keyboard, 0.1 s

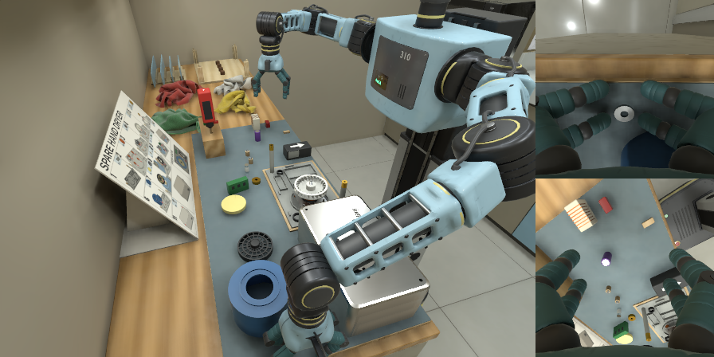R 1 395 1006, 0 100 0, 97 0 -25, 90, tips 18 -53 131, 19 53 131, -19 53 131, -19 -53 131. L 49 570 215, 1 100 -6, -96 0 -27, 26, tips 19 21 109, 19 -21 109, -19 -21 109, -19 21 109. Base. Camera 1440, -2 62 79, 100 3 0

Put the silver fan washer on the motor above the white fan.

L> f1 x1
